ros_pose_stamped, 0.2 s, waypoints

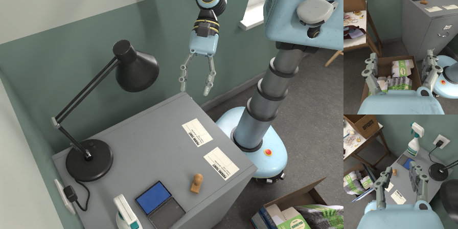R 464 -365 389, 75 -2 -66, -3 -100 0, 44. L 447 340 69, 43 -81 -40, -89 -45 -5, 104. Camera 923 -366 876, -60 -7 -79, -18 98 5
right_pose: {position: {x: 0.4643, y: -0.3652, z: 0.3888}, orientation: {x: 0.912, y: -0.012, z: 0.410, w: 0.004}}
right_gripper: {position: 0.0441}
left_pose: {position: {x: 0.4471, y: 0.3405, z: 0.0692}, orientation: {x: 0.706, y: -0.448, z: 0.478, w: 0.269}}
left_gripper: {position: 0.1040}

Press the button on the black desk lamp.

right_pose: {position: {x: 0.4738, y: -0.3758, z: 0.3824}, orientation: {x: 0.901, y: -0.016, z: 0.433, w: 0.012}}
left_pose: {position: {x: 0.4472, y: 0.3406, z: 0.0690}, orientation: {x: 0.706, y: -0.448, z: 0.478, w: 0.269}}
